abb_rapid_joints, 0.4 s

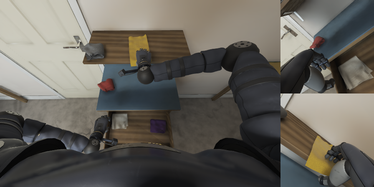R joints 80 19 -110 107 4 -82 107, 579 2 1130, 52 3 -86, 85 5 52, 51, tips 15 14 125, 21 79 126, 4 80 126, -13 80 121, -27 82 109. L joints 37 50 -124 114 -37 -79 125, 277 214 864, 21 0 -98, -98 0 -21, 34, tips 15 -22 124, 21 -72 126, 4 -71 125, -13 -72 122, -27 -74 109. Torso joints 909. Base. Head 0 62. Camera 115 0 1601, 47 0 -88, 0 -100 0
T_ROB_R: MoveAbsJ [80.0,19.3,-109.5,107.2,4.0,-82.2,106.9], vmax, fine, tool0;
T_ROB_R: g_MoveTo 50.6;
T_ROB_R: Set_thumb [15.1,13.8,124.5];
T_ROB_R: Set_index [20.9,79.1,125.5];
T_ROB_R: Set_middle [3.7,79.6,125.6];
T_ROB_R: Set_ring [-12.8,79.7,121.5];
T_ROB_R: Set_little [-27.4,81.9,109.1];
T_ROB_L: MoveAbsJ [36.5,49.9,-123.7,114.2,-37.0,-78.7,125.0], vmax, fine, tool0;
T_ROB_L: g_MoveTo 34.2;
T_ROB_L: Set_thumb [15.1,-22.3,124.2];
T_ROB_L: Set_index [21.1,-71.7,125.7];
T_ROB_L: Set_middle [3.9,-71.3,125.1];
T_ROB_L: Set_ring [-12.7,-71.7,121.5];
T_ROB_L: Set_little [-27.5,-73.5,108.9];
Set_torso [908.8];
Set_base [0.0,0.0,0.0];
Set_head [-0.1,61.9];

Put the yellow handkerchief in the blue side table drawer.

T_ROB_R: MoveAbsJ [74.8,17.6,-114.8,106.4,-13.2,-89.4,113.0], vmax, fine, tool0;
T_ROB_R: Set_thumb [15.1,14.3,124.7];
T_ROB_R: Set_index [20.9,79.1,125.7];
T_ROB_R: Set_middle [3.8,79.3,125.7];
T_ROB_R: Set_ring [-12.8,79.6,121.5];
T_ROB_R: Set_little [-27.3,82.0,109.0];
T_ROB_L: g_MoveTo 34.6;
T_ROB_L: Set_thumb [15.1,-22.4,124.3];
T_ROB_L: Set_index [20.8,-72.2,124.9];
T_ROB_L: Set_middle [3.7,-71.0,125.1];
T_ROB_L: Set_ring [-12.6,-71.9,121.1];
Set_base [0.1,0.0,0.0];
